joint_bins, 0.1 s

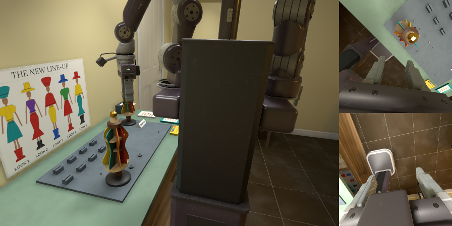R joints 21 -10 52 111 0 27 -21, 303 -280 350, 0 0 -100, 0 -100 0, 94. L joints 122 -16 26 141 -1 29 -173, -35 338 406, 0 -1 -100, 79 61 -1, 48. Torso joints 883. Base. Camera -712 -6 621, 90 24 -35, 26 -96 2

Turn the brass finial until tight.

done
